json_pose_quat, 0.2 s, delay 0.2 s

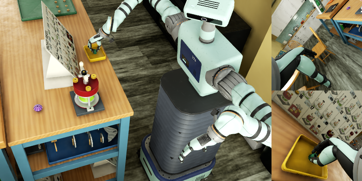R 432 -467 29, 0 0 -100, 94 -35 0, 10, tips 12 27 104, 20 48 105, 5 50 105. L 356 448 249, 0 0 -100, -100 0 0, 81, tips 13 10 103, 18 -89 104, 3 -90 105. Base. Camera 841 877 1188, -32 -61 -73, -92 39 8
{"right": {"position": [0.432, -0.467, 0.029], "rotation": [0.000, 0.821, 0.571, 0.001], "gripper": 0.010, "thumb": [0.012, 0.027, 0.104], "index": [0.020, 0.048, 0.105], "middle": [0.005, 0.050, 0.105]}, "left": {"position": [0.356, 0.448, 0.249], "rotation": [0.001, 0.707, -0.707, 0.000], "gripper": 0.081, "thumb": [0.013, 0.010, 0.103], "index": [0.018, -0.089, 0.104], "middle": [0.003, -0.090, 0.105]}, "base": [0.000, 0.000, 0.000]}

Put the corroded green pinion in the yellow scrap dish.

{"right": {"rotation": [0.000, 0.823, 0.568, 0.001], "gripper": 0.018, "thumb": [0.012, 0.022, 0.104], "index": [0.020, 0.054, 0.105], "middle": [0.005, 0.056, 0.105]}, "left": {"position": [0.356, 0.447, 0.249]}}
